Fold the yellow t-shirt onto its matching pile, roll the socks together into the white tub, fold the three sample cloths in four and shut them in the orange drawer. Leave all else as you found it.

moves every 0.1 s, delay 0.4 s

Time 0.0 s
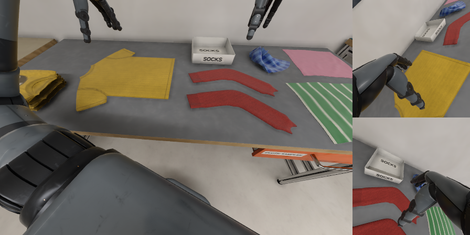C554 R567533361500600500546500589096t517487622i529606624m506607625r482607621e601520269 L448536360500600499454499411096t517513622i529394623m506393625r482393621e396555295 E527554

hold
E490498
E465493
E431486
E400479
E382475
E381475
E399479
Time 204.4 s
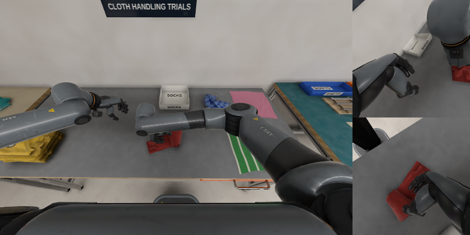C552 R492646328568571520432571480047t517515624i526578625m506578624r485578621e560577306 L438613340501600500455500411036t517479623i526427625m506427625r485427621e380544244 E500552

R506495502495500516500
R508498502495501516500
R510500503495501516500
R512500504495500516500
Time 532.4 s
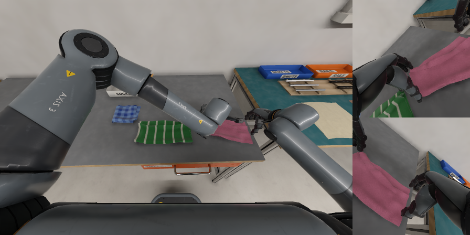C552 R599620331499600500514500599067t517507624i527588625m506593625r483592621e625586221 L547623336499600498486498401072t517498625i527410625m506408625r483407621e462531310 E500552

R500505496t500499500m500500499r500497500 L500505499500501500500t500489500i499506500m500505500r500506500e503498499
R500506495t500505499i500495499m500500499r500498500 L500505498501501500500t500489500i500504500m500504500r500506500e501501500
R499506495t500502500i500500499m500498500 L499506498501501500500t500489500e500505501
R499506495t500504499i500498499m500498500 L499505498500502500500t500499500i500503500m500502500
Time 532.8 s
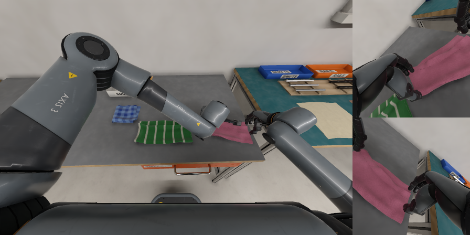C552 R599622329500600500514500599042t517518624i526575625m506578625r485577621e624587219 L547625336500600499484499401053t517494624i526424625m506423625r485422621e462533310 E500552

R499505496500499500500t500499500i500502500m500498500 L500505498t500494499i500505499m500503499
R499505496t500499500m500499500 L500505499500501500500t500496500i500500499m500501500
R499505496 L500505499t500494499i500501499m500501499
R499505496 L500504499501501500500t500499500i500497500m500499500
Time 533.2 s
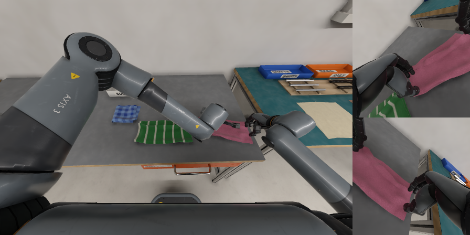C552 R599625327500600500514500599037t517520624i526572624m506576624r485574621e624587217 L547627335500600500482500402033t517480624i526431625m506431625r485431621e463533310 E500552

R499505496 L499504498
R500504496 L499504498500501500500i500498501
R500503497 L500503499
R500502498 L500502500500501500500
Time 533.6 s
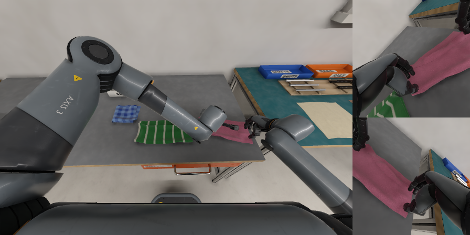C552 R598627326500600500513500599037t517520624i526573624m506574624r485574621e623587215 L547629335500600499480500402025t517475623i525433624m506432624r486432621e463534311 E500552

R499502499 L500502500
hold
hold
hold
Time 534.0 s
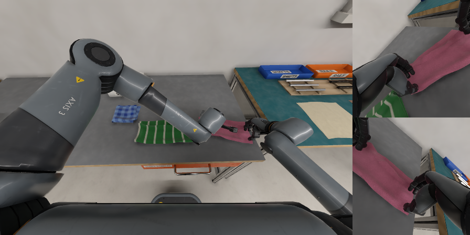C552 R598629324500600500513500599037t517520624i526573624m506574624r485574621e622588213 L547631334500600500479500402027t517475623i526431625m506432624r486432621e463535311 E500552

R500501500 L500501500
R500503500 L500503500
R500505500 L500506499
R499506500 L500506499
R499506500 L500506500
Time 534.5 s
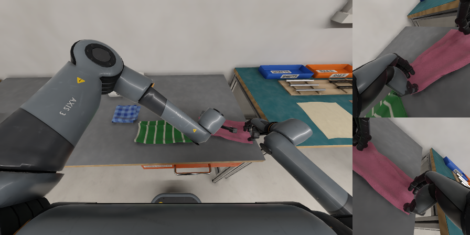C552 R598629324500600500513500599037t517520624i526573624m506574624r485574621e622588213 L547631334500600500478500402027t517475623i525431625m506432624r486432621e463536311 E500552

R499505501499501500500 L500505500
hold
R500501500500500500500
hold
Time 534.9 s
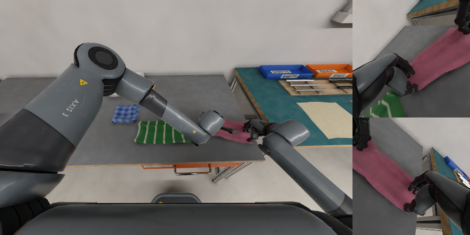C552 R598632324500600500513500599037t517520624i526573624m506574624r485574621e621588213 L547634334500600500479500402027t517475623i525431625m506432624r486432621e463537311 E500552

hold
hold
R500502500 L499502500
R500505500 L499505500
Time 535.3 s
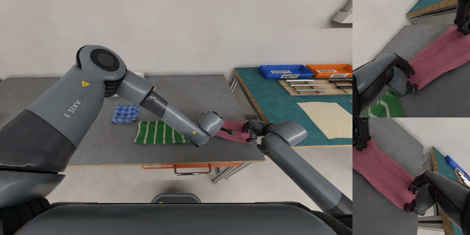C552 R598633324500600500514500599037t517520624i526573624m506574624r485574621e621589213 L547635334500600500478500402027t517475623i525431625m506432624r486432621e463538311 E500552

R500506500 L500507500
R500506500 L500506500
R500506500 L500506500
R500506500 L500506500
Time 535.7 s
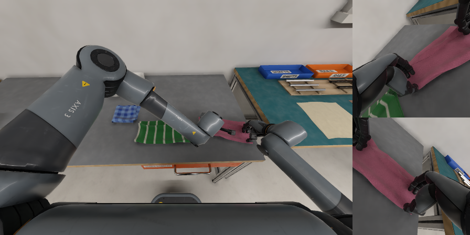C552 R598633324500600500514500599037t517520624i526573624m506574624r485574621e621589213 L547635334500600500478500402027t517475623i525431625m506432624r486432621e463538311 E500552

R500505499 L500505500
hold
Ri500500501 L500504500
R500504500m500500501 Lm500499501
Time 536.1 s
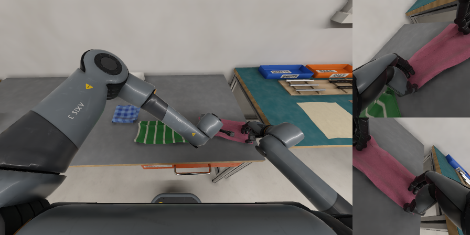C552 R598636324500600500514500599037t517520624i526573624m506573624r485574621e621590213 L547638334500600500478500402027t517475623i525432625m506432624r486432621e464541311 E500552

Lt499500501
Ri500501500m500501501 L500503500
Ri500501500
hold
Lt500501500
hold
Ri500502500
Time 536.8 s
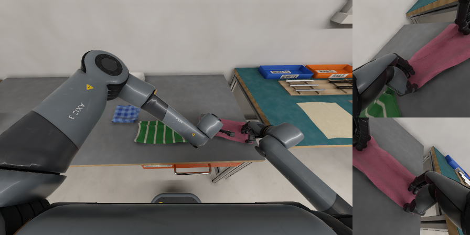C552 R598636325500600501514499599037t517520624i526573625m506573624r485574621e621590213 L547638334500600500478501402026t517474624i525431625m506432625r486432621e464541312 E500552

Li500500499
Rt500503500i500498500m500498500r500497500 Lt500497500i500504500m500503500r500504500
Rt500505500i500496500m500495500r500495500 Lt500494500i500505500m500505500r501506500
R500504500i500496500r500495500 Lm500505500r501506499
Rt500504500i500495500m500496500r500495500 Lt500494500i499505500m500505500r501506499
Rt500504500i500496500m500496500r500495500 Lt500494500i500505500m500505500r501506500
Rt500504500i500496500m500496500r500495500 L499503500t500494500i499505500m500505500
Rt500504500i500496500m500496500r500494500 Lt500493499i499506500m500505500r500505500
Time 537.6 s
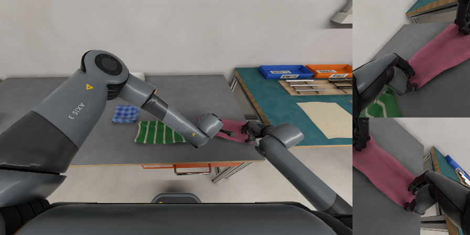C552 R598636325501600501514499599031t517523624i526571625m506570624r485570621e621590213 L547638334500600500478500402020t517472624i525435625m506435625r486436621e464541312 E500552

Rt500504500i500496500m500496500r500494500 L500503501t500493499i499506500m500505500r501506500
Rt500505500i500496500m500496500r501494500 Lt500493500i499506500m500505500
R500503499t500505500i500496500m500496500r501494500 Li499507500m500505500r500505500
Rt500505500i500496500m500496501r501494500 Lt500493499i499507499m500506499r500506500
